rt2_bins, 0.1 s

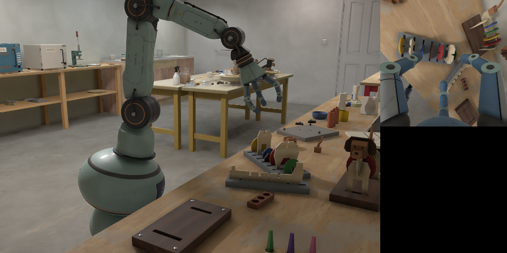R 418 -79 233, 47 -8 -88, 4 -99 11, 82, tips 0 -55 147, 40 23 147, -40 23 147. Base. Camera 254 -1340 452, -8 97 -23, 100 8 0

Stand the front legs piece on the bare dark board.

0 128 138 123 132 130 139 144 128 130 128 125 127 128 131 127 128 128 128 128
